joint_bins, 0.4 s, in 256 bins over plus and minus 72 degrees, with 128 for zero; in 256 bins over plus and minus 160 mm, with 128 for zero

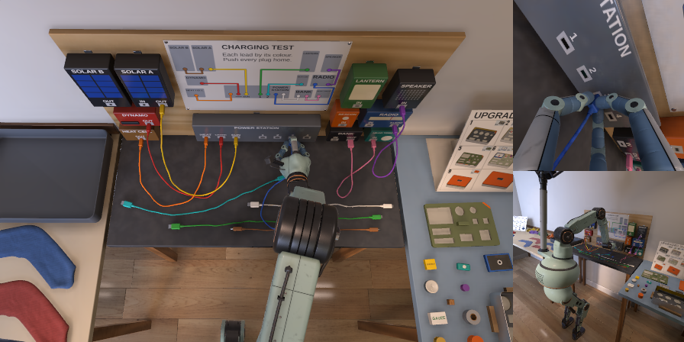R joints 8 52 103 -18 -54 65, 675 -44 847, 93 11 -35, 28 -83 49, 9, tips 0 -16 145, 4 1 140, -15 8 145. Torso joints 263. Base. Camera 178 31 1877, 35 3 -94, 9 -100 1

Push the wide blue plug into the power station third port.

129 127 127 124 134 130 0 128 129 128 129 128 129 128 128 128 128 128 128 128
